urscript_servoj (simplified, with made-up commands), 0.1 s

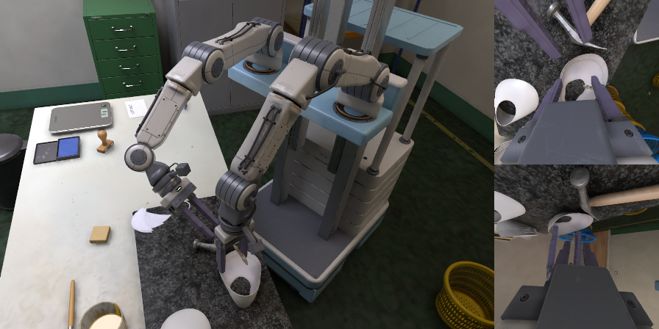R joints -12 78 49 61 73 57, 799 136 126, -21 81 -54, -97 -26 -1, 24. L joints 3 58 78 0 43 -100, 805 213 80, 0 0 -100, -99 12 0, 56. Torso joints 718. Camera 1154 539 815, -56 -49 -66, -69 72 5
right: servoj([-0.2143, 1.3551, 0.8548, 1.0712, 1.2683, 0.9884])
right: rq_move(178)
left: servoj([0.0535, 1.0200, 1.3613, 0.0026, 0.7585, -1.7514])
left: rq_move(77)
set_torso([0.718])

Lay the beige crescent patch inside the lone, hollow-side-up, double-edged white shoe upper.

right: servoj([-0.2535, 1.4080, 0.8050, 1.1113, 1.2347, 1.0076])
left: servoj([0.0535, 1.0201, 1.3615, 0.0026, 0.7585, -1.7504])
